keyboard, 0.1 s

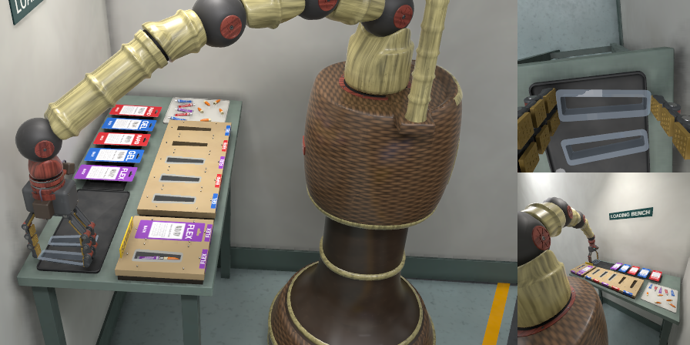R -389 848 973, 1 100 0, -99 1 12, 103. Camera 871, 2 54 84, 100 -3 0

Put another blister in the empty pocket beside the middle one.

> r4 x2
